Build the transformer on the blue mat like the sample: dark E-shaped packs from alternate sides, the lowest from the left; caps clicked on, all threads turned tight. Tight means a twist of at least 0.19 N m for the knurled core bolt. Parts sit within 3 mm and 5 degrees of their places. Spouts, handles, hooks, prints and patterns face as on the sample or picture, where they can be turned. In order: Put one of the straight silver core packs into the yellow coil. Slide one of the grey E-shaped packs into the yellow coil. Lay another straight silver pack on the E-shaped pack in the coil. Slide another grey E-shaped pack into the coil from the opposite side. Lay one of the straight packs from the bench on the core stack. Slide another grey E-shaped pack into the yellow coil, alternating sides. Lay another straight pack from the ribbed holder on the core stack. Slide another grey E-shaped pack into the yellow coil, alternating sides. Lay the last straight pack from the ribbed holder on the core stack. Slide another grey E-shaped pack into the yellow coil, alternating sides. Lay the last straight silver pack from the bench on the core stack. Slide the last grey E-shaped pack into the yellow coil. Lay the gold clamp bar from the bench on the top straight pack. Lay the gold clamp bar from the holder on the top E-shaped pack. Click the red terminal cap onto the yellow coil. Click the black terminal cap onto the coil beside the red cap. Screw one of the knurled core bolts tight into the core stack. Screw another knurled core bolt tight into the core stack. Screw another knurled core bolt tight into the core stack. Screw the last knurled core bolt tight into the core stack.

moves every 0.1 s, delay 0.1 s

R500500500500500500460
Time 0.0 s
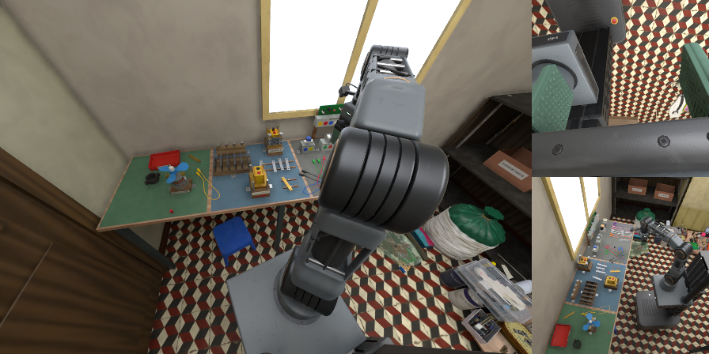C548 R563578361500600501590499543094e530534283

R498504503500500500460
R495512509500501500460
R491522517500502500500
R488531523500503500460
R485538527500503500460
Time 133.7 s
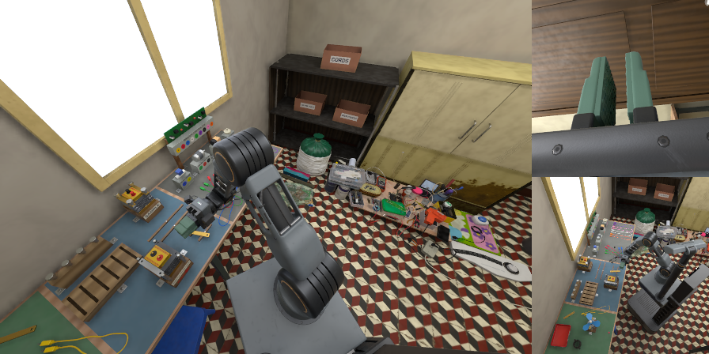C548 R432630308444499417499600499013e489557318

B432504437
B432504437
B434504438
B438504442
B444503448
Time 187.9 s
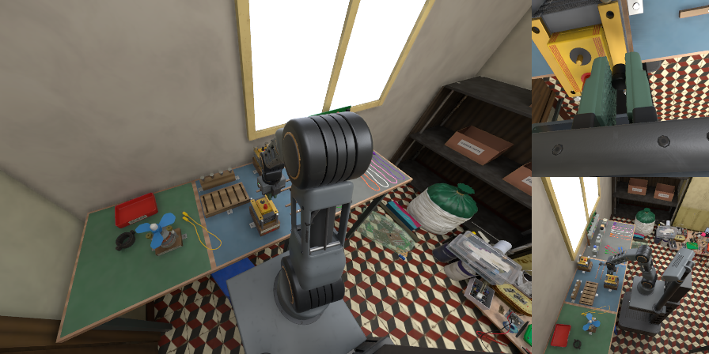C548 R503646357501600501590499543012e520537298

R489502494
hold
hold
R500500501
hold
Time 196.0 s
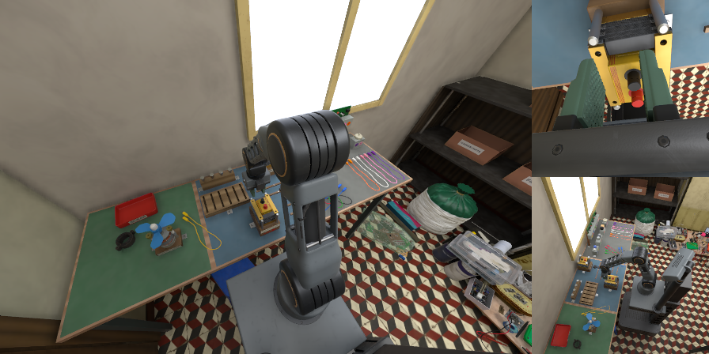C548 R488645364500600500590500543036e514540305

R471512539500499501500
R471512539
R471512539
R471513539
R471513539
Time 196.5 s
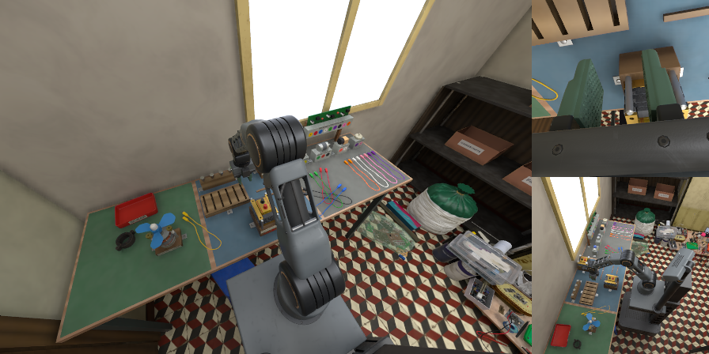C548 R473651384500600500590500543036e504553322

R471512539
R471512539
R473512537
R476511533
R481508525
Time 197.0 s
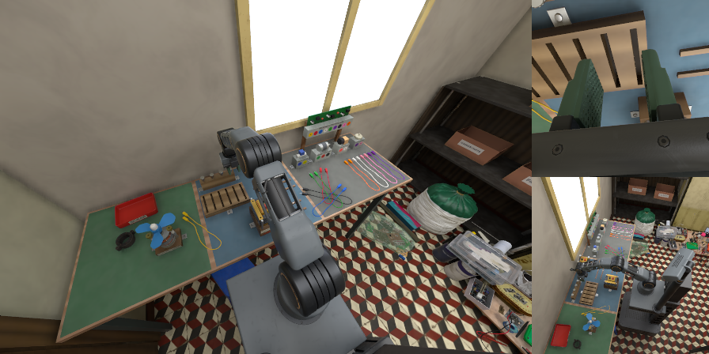C548 R457657404500600500590500543036e494574336

R487505517
R494502509
R498501503
hold
hold
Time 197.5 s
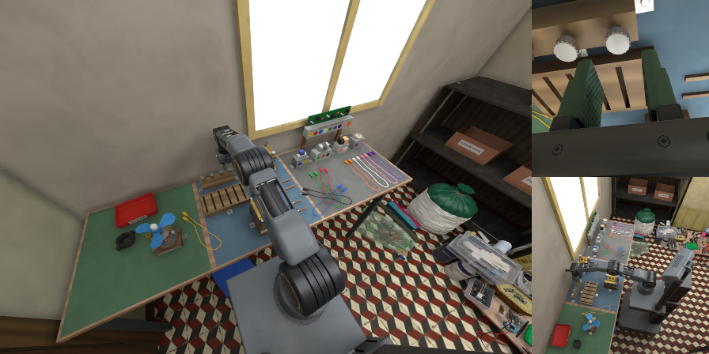C548 R451659412500600500590500543036e491586341

R499505503500500500495
R498510505
R497515507
R497516506501501500500
R498516504
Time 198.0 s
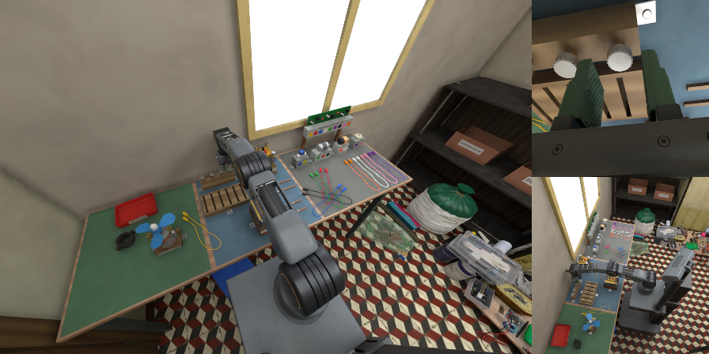C548 R450664414500600500590500543032e490592342

R499512501
R500506500
hold
hold
R500500500500500500496
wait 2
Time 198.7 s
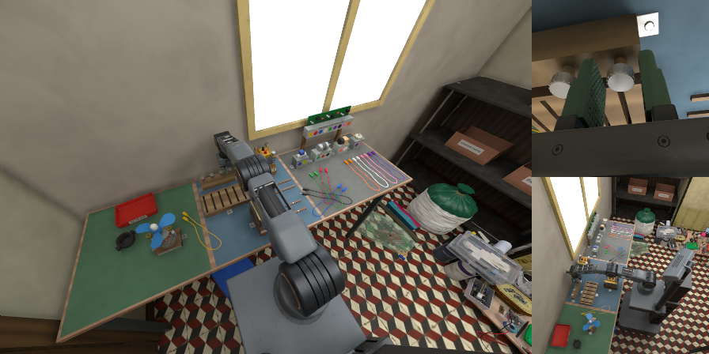C548 R450668415500600501591500543031e489596343

hold
R500500500500500500496
hold
R500500500500500500496
hold
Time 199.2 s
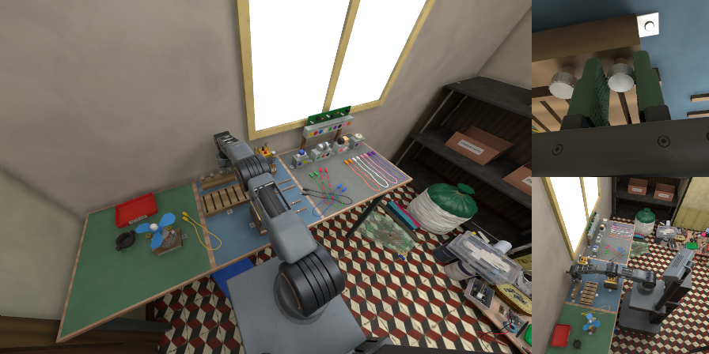C548 R450668415500600501591500543021e489596343

R500499500500500500496
hold
R500500500500500500496
hold
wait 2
R500490500
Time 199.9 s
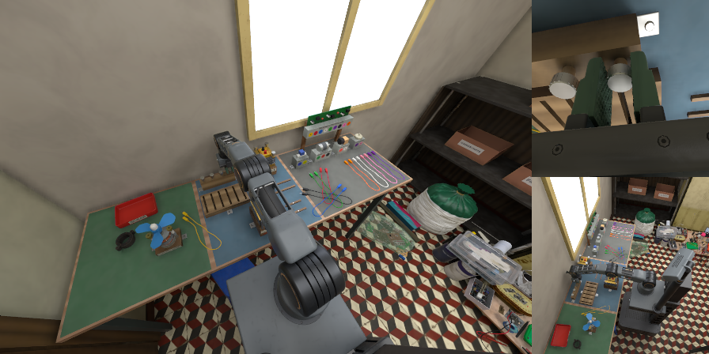C548 R450668415500600501591500542020e489596343

R501480500
R501468500
R501461500500499500500
R504457494500496500500
R509460487500491500500
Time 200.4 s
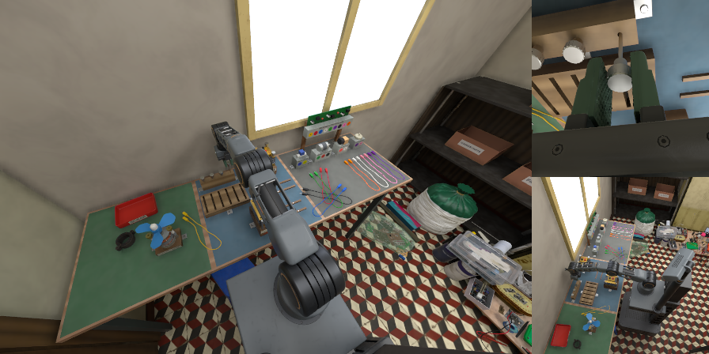C548 R450654415500600501590500544020e490589342

R516471479500481500500
R521483474499472500500
R524489472499467500500
R525490472500466500500
R525490472500466499500
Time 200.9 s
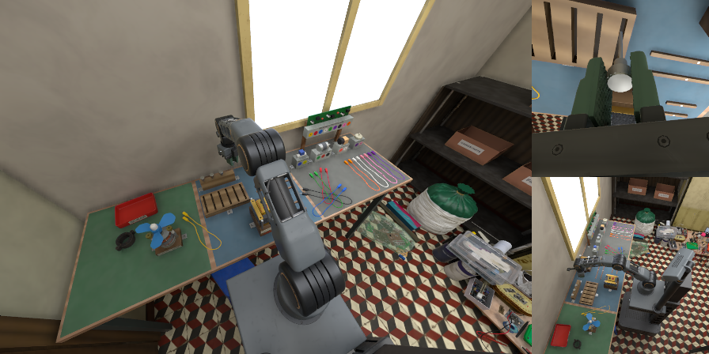C548 R460642403499600501562500578020e497566332

R525490472500466499500
R525490473499466500500
R525490473499466500500
R524490472500465500500
R524490472500465500500
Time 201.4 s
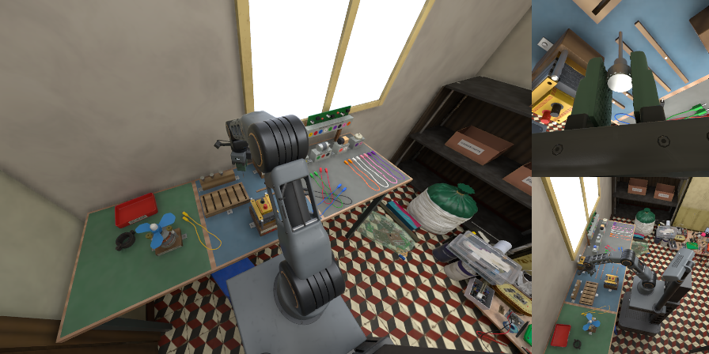C548 R474637388499600501504499600020e505551320

R524490472500466499500
R525491473500466499500
R524490473499466500500
R524490473499466500500
R525490472500465500500
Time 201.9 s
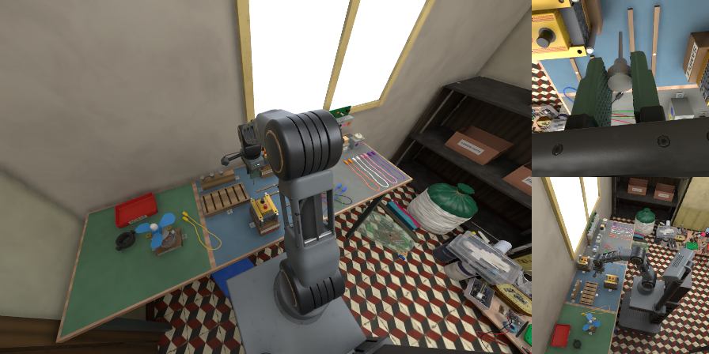C548 R487632373499600500444499583020e514541306

R525491472500465500500
R525492472500466499500
R524496473500466499500
R523506474500466500500
R522515475499468500500
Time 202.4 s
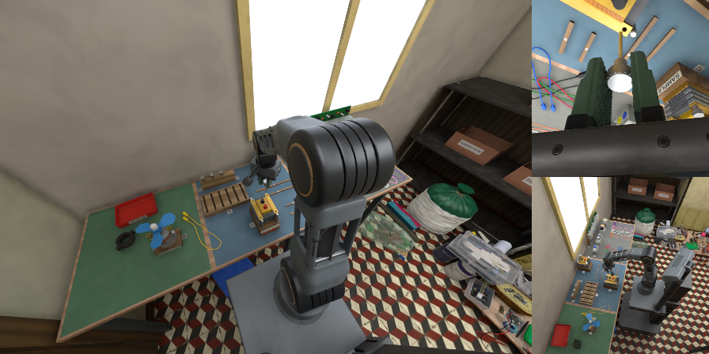C548 R500628359500600501406499534020e521535291

R517517481499476500500
R511514487500484500500
R506508494500492500500
hold
R500500500
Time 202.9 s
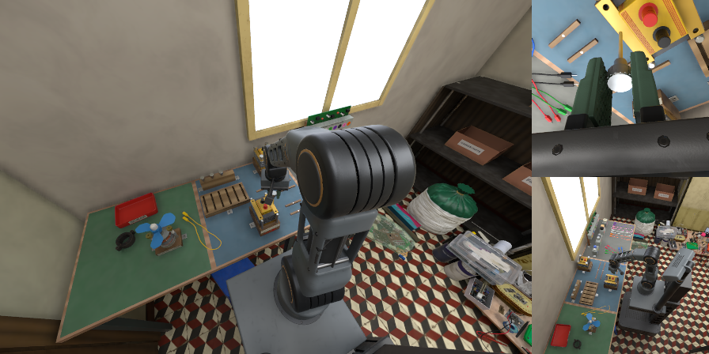C548 R507635352499600500400499502020e524534286

hold
R500500499
R503500493500500499500
R506501488
R506503486
R505505488
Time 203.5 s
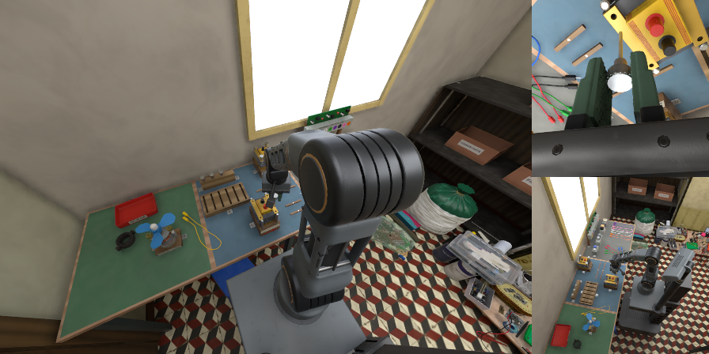C548 R509636348500600500400500502020e524534284

R503508493
R501510498
R500513500
R500514500
R500516500
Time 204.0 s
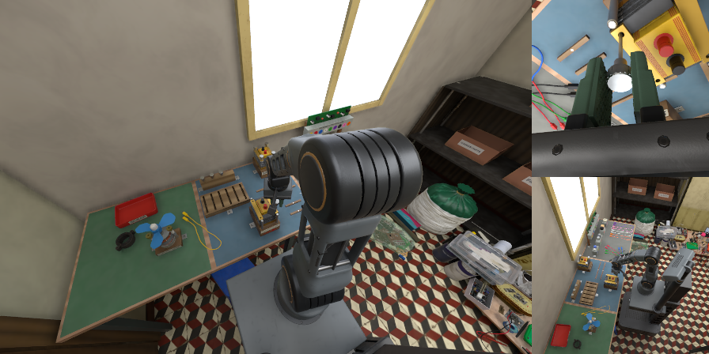C548 R510642346500600500400500502020e524534286

R500518500
R500518500
R500515500
R500512500
R500510500
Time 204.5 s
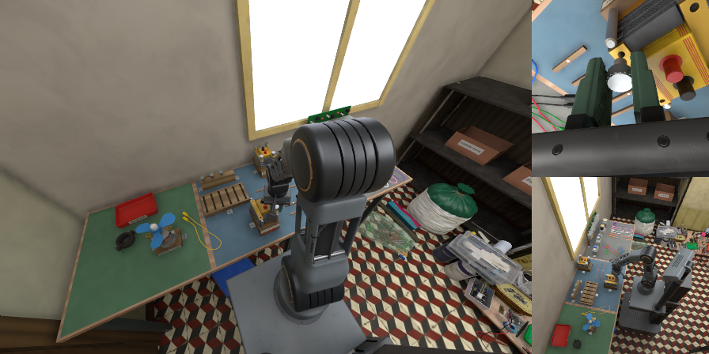C548 R510650346500600500400500502020e522535292

R500506500
hold
hold
R500502500501524500500
R500502500501549499500
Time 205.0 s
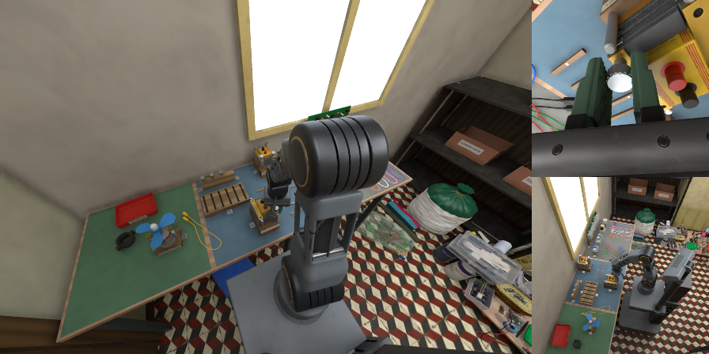C548 R510652346500600500400500505020e522536294

R500502500500560499500
R500502500500561499500
R500502500500561499500
R500502500500561500500
R500502500500562500500
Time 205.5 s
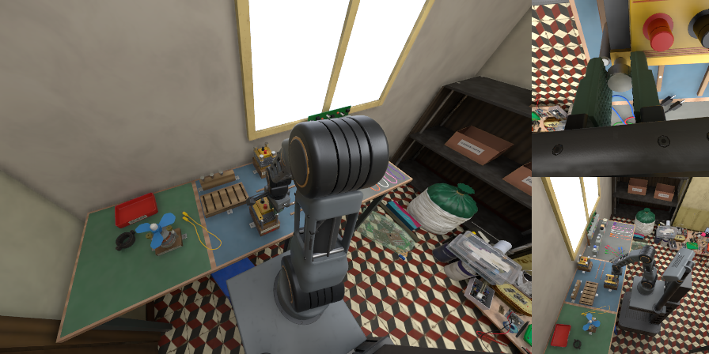C548 R510652346500600500458500591020e522536294

R501502500500562500500
R501502500500561499500
R500502500500561499500
R500502500500562500500
R500502500500562500500
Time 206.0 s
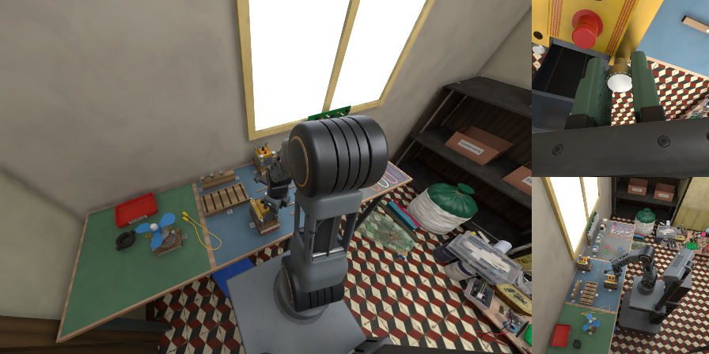C548 R510652346500600500563500578020e522536294

R500502499500561500500
R500502499500561500500
R500501499500562499500
R500501499500562499500
R500501499500561500500
